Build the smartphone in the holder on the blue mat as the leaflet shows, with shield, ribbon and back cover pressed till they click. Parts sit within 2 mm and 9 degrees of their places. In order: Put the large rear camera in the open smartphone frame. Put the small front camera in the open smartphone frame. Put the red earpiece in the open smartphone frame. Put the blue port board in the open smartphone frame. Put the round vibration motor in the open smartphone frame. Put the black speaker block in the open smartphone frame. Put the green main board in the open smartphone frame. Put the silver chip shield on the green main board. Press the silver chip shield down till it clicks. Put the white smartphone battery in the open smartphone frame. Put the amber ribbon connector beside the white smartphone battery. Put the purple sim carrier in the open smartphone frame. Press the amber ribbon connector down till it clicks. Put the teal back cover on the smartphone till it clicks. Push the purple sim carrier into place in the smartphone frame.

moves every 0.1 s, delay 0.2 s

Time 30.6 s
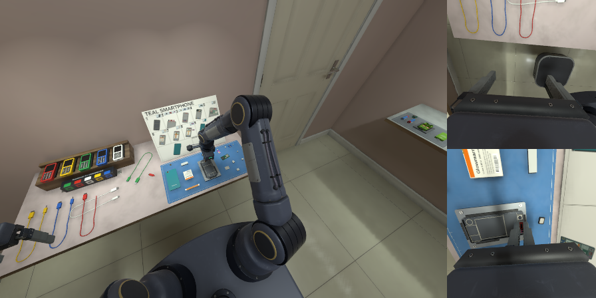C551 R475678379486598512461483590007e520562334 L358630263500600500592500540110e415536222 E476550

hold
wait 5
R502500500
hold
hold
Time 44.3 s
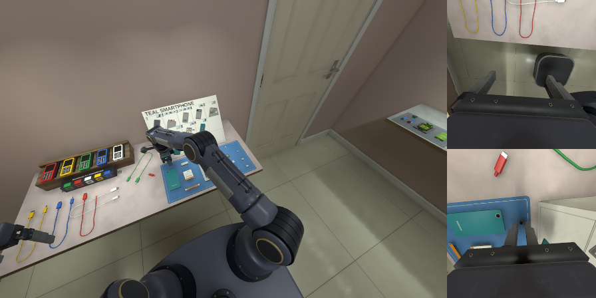C551 R424679373501600500460500592016e483592329 L358630263500600500592500540110e415535222 E476550

R501504500
R502508500
R502508500
R502505500
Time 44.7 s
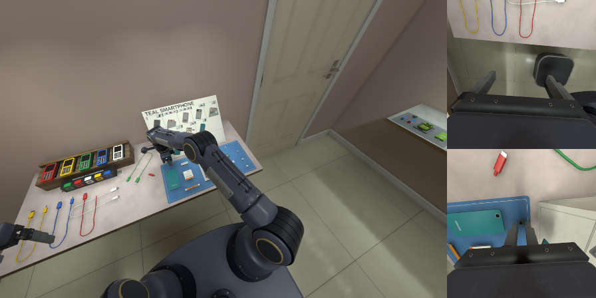C551 R424680373500600500459500591016e483592329 L358630263500600500592500540110e415535222 E476550

hold
hold
R501499499500500501493
hold
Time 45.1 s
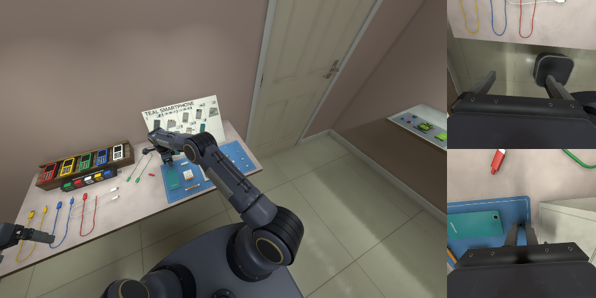C551 R424682374500600500459500591016e482594330 L358630263500600500592500540110e415536222 E476550

hold
hold
R501499499500500500497
hold
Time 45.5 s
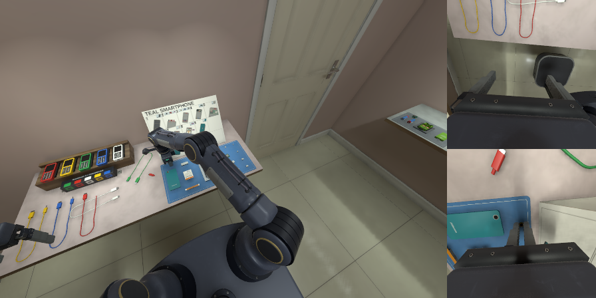C551 R424682373500600500459500591009e483593330 L358630263500600500592500540110e415536222 E476550

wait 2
R502494500
R504488499
R515484495499500500500
R529485489498500499500
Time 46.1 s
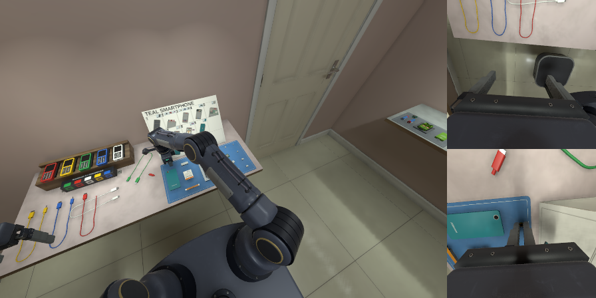C551 R424682373500600500459500591008e483593330 L358630263500600500592500540110e415535222 E476550

R542488485498500499500
R551492482497500499500
R555495481497500499500e530462499
R556497481497500498500
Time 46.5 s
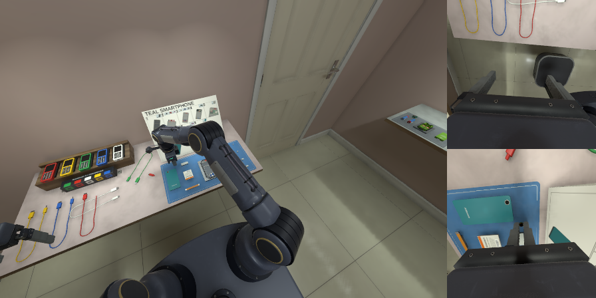C551 R434676370500600498459502591008e490580330 L358630263500600500592500540110e415535222 E476550

R554498480497500498500
R555500480497500498500
R554502481497500499500
R552503481497500499500
